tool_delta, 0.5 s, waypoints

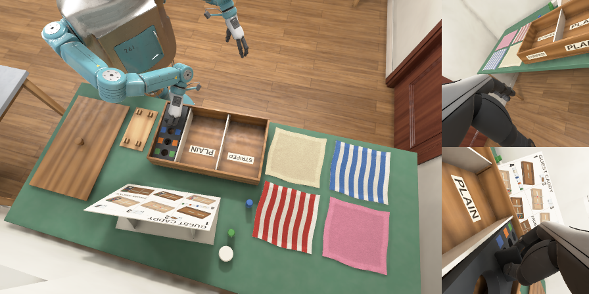R -260 961 514, -41 90 -17, -3 -19 -98, 4, tips 16 37 123, 23 57 125, 4 56 125. L 30 884 856, 0 100 0, -61 0 79, 96, tips 15 12 123, 21 -106 124, 4 -106 125. Base. Camera 1063, -4 93 37, 100 4 0

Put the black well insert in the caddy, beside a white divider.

R505499510500500500496t502525489i498485494m501488494 L500500500
